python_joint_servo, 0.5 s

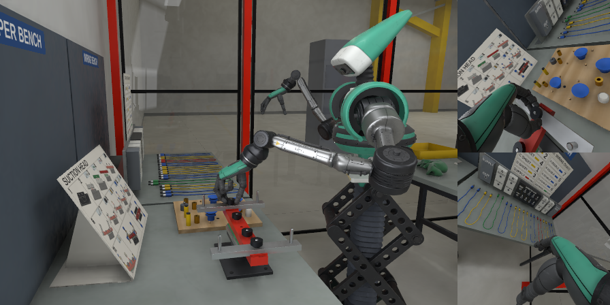R joints 18 55 38 114 63 -111 0, 376 -480 304, 0 0 -100, 100 0 0, 96, tips 15 -12 123, 21 106 124, 4 106 125, -13 107 122, -28 104 102. L joints -6 67 10 118 60 -64 16, 452 369 110, 1 0 -100, -99 13 -1, 20, tips 14 -29 124, 24 -64 125, 7 -64 124, -9 -41 58, -21 -40 52. Torso joints 311. Base. Camera 279 1348 463, 18 -96 -20, -98 -18 1
right.servo_j([0.306, 0.961, 0.668, 1.987, 1.106, -1.937, 0.001])
right.gripper.move(0.096)
right.move_thumb(0.015, -0.012, 0.123)
right.move_index(0.021, 0.106, 0.124)
right.move_middle(0.004, 0.106, 0.125)
right.move_ring(-0.013, 0.107, 0.122)
right.move_little(-0.028, 0.104, 0.102)
left.servo_j([-0.109, 1.172, 0.180, 2.056, 1.041, -1.119, 0.282])
left.gripper.move(0.020)
left.move_thumb(0.014, -0.029, 0.124)
left.move_index(0.024, -0.064, 0.125)
left.move_middle(0.007, -0.064, 0.124)
left.move_ring(-0.009, -0.041, 0.058)
left.move_little(-0.021, -0.040, 0.052)
torso.move(0.311)
base.move(0.000, 0.000, 0.000)

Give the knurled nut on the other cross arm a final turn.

right.servo_j([0.305, 0.960, 0.670, 1.984, 1.106, -1.936, -0.002])
left.servo_j([-0.046, 1.201, 0.144, 1.938, 1.345, -1.087, -0.184])
left.gripper.move(0.004)
left.move_thumb(0.018, -0.056, 0.114)
left.move_index(0.021, -0.051, 0.120)
left.move_middle(0.005, -0.053, 0.120)
left.move_ring(-0.010, -0.042, 0.056)
left.move_little(-0.021, -0.042, 0.051)
